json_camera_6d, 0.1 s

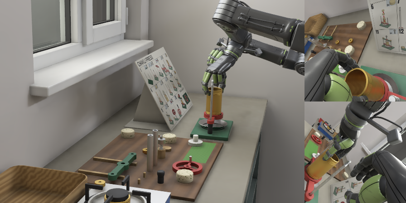R 268 -119 1991, -46 87 -19, -35 -37 -86, 30, tips 15 25 124, 21 69 126, 4 69 125, -12 70 122, -28 72 109. L 236 -41 1864, -2 97 26, 85 -12 52, 51, tips 15 -13 124, 24 -79 125, 6 -79 125, -10 -43 56, -22 -42 51. Base. Camera 588, 2 -97 -25
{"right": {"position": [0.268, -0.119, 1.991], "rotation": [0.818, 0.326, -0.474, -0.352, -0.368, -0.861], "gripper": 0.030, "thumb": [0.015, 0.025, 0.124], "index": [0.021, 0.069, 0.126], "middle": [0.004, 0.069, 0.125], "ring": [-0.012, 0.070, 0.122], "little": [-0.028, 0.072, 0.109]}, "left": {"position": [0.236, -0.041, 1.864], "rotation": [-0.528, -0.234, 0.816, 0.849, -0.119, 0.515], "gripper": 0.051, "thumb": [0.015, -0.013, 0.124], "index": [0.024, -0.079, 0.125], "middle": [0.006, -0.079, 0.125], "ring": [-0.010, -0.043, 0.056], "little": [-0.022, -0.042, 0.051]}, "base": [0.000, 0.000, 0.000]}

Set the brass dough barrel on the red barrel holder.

{"right": {"position": [0.268, -0.119, 1.991], "rotation": [0.818, 0.327, -0.474, -0.352, -0.368, -0.861], "gripper": 0.030, "thumb": [0.015, 0.025, 0.124], "index": [0.021, 0.069, 0.126], "middle": [0.004, 0.070, 0.125], "ring": [-0.012, 0.070, 0.122], "little": [-0.028, 0.072, 0.109]}, "left": {"position": [0.236, -0.039, 1.864], "rotation": [-0.528, -0.233, 0.816, 0.849, -0.118, 0.515], "gripper": 0.037, "thumb": [0.017, -0.045, 0.116], "index": [0.022, -0.062, 0.122], "middle": [0.006, -0.063, 0.120], "ring": [-0.010, -0.042, 0.056], "little": [-0.021, -0.042, 0.051]}, "base": [0.000, 0.000, 0.000]}
